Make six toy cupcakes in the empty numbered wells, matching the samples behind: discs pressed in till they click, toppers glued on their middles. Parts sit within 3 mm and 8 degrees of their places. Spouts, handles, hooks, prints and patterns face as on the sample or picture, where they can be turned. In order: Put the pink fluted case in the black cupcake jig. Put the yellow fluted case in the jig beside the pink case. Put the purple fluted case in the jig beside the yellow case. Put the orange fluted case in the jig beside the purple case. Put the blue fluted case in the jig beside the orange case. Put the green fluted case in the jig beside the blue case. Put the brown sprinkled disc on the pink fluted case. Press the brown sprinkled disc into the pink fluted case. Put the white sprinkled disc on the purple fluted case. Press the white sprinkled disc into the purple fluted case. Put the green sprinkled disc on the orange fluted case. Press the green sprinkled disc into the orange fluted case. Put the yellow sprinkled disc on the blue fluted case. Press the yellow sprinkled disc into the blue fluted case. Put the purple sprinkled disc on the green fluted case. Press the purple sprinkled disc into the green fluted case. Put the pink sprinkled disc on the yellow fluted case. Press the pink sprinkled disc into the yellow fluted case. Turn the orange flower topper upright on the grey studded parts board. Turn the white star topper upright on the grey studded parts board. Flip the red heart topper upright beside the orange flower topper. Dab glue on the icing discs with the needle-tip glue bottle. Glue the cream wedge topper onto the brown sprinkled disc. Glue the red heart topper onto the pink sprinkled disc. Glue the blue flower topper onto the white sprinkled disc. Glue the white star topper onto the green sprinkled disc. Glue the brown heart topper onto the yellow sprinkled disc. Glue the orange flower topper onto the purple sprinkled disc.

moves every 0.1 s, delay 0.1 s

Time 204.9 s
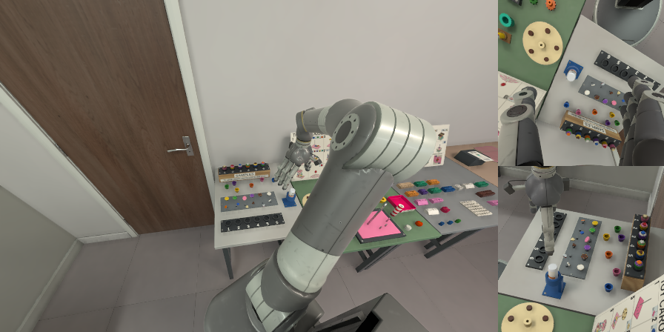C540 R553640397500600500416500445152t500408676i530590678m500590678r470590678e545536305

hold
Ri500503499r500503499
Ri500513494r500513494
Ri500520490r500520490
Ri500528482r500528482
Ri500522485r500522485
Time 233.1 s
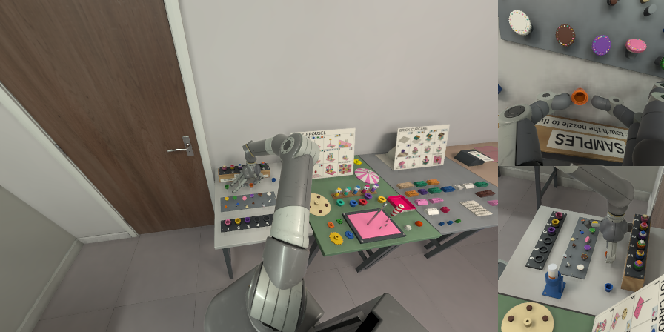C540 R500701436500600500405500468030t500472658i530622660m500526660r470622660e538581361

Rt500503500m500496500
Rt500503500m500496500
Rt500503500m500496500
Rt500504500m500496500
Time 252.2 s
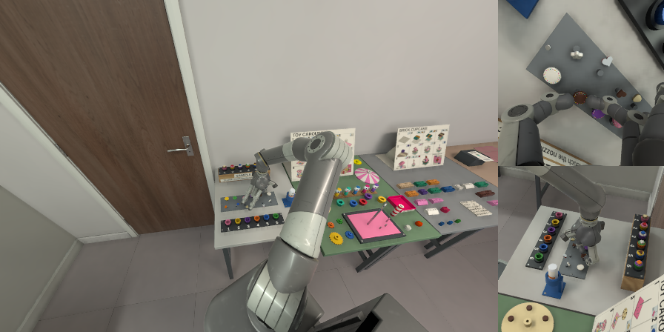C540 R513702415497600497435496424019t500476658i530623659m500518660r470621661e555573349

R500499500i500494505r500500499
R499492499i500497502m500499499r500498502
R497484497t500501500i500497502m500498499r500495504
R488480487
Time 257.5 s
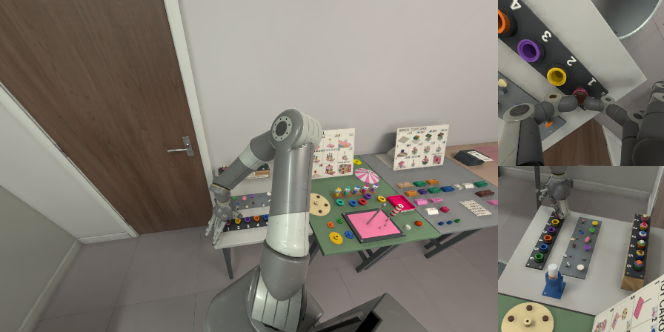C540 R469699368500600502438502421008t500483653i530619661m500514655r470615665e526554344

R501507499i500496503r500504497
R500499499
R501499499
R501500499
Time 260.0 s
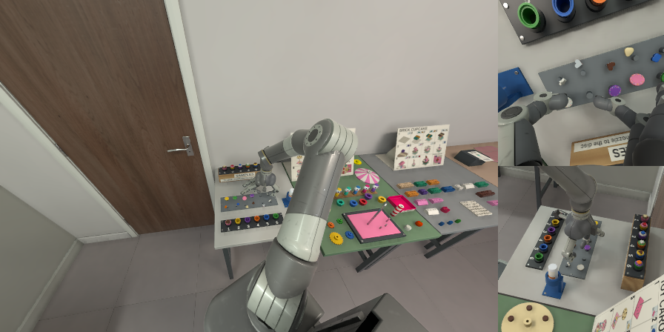C540 R522693414499600500403499525040t500467658i530624657m500530660r470625657e550562343

R513510512501508499500
R506507505501504499500
hold
R500500500
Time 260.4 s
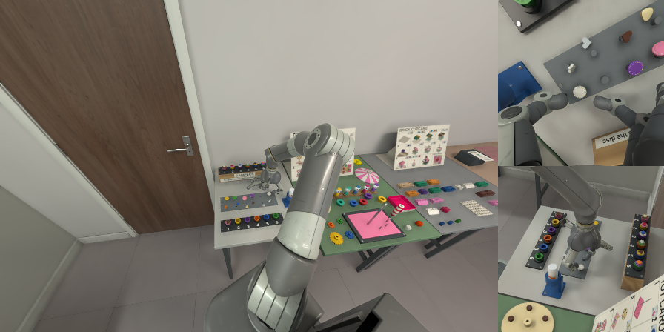C540 R528696418500600500407500536040t500467658i530624657m500530660r470625657e551565345

hold
R499501500t500505500m500496500
R499507499t500506500m500495500
R500512499
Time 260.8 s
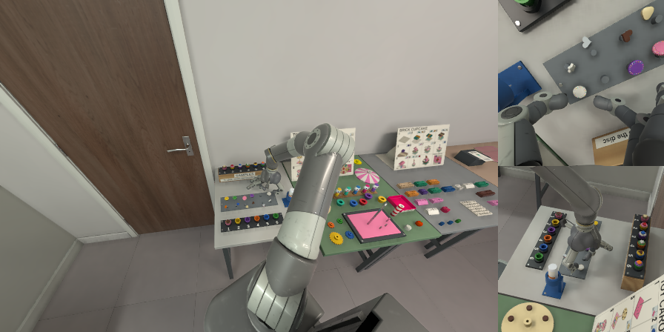C540 R527697418500600500407500536037t500469658i530624657m500529660r470625657e550565345

R500512500t500504500m500495500
R500509501m500495500
Rt500502500
Rt500503499m500495500
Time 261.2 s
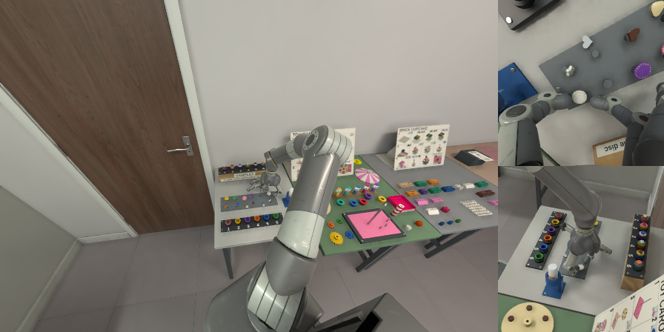C540 R527702418500600500407500536026t500473658i530624657m500523660r470625657e551567347

Rt500504499m500495500
Rt500504500
Rt500504500m500495500
Rt500499500m500499500
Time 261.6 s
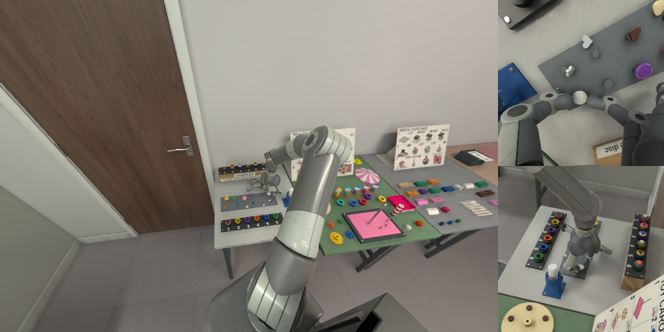C540 R527701418500600500407500536018t500477658i530624657m500518660r470625657e551567347

Rt500500499i500498503m500498499r500497503
Ri500497503r500496504
R500499499t500502499i500495504m500497499
R499492499i500494505r500497502
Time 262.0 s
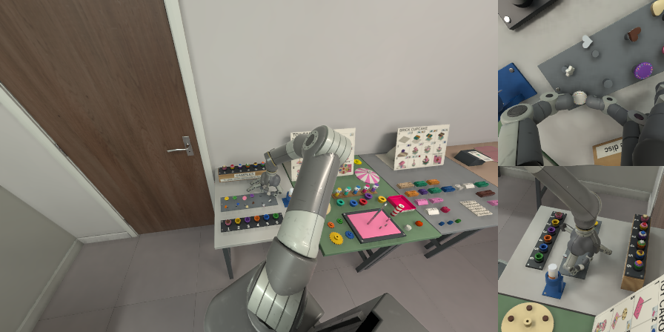C540 R527701418500600500407500536018t500476658i530622659m500518660r470622659e550567347

R497484497i500495504
R489480485500501500500i500496503m500498499r500498501
R480481472500503500500r500496503
R474488464500504499500
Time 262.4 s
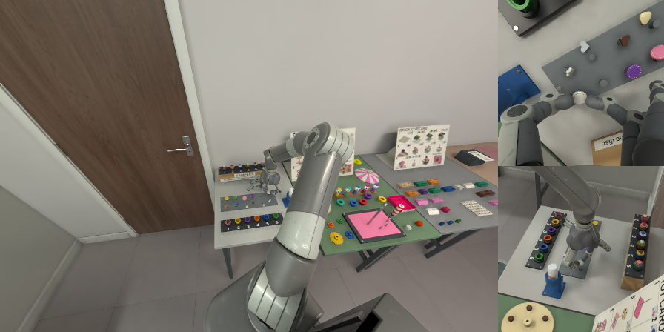C540 R523694411500600500407500538018t500476658i530616664m500518660r470618662e548559341

R471496461499504500500e487479485
R470500460499505500500e488483487
R471500459500505500500
R471500459500504500500
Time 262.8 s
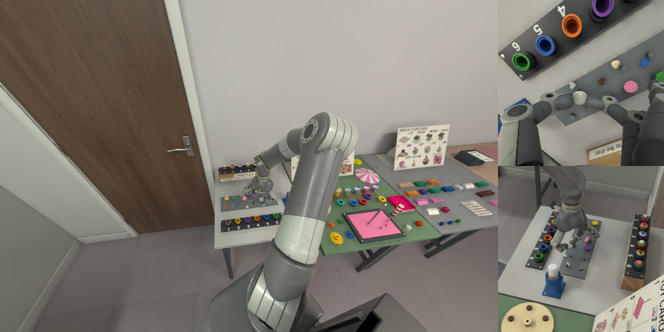C540 R511693396501600501410500544018t500476658i530615664m500518660r470616664e541550334

R470500460499504500500
R471501461499504501500
R474502464499504501500
R481504473499503500500
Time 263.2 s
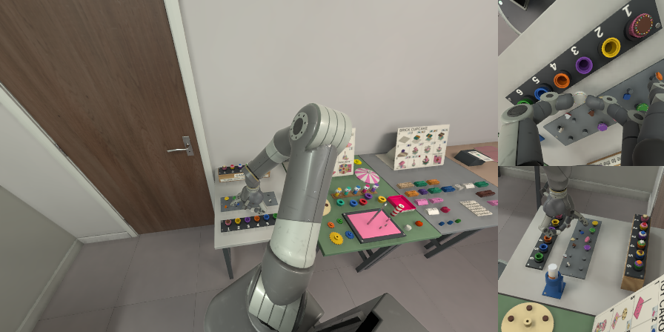C540 R498693377500600500413500550018t500476658i530615664m500518660r470616664e532544330

R488506484
R495505493
hold
hold
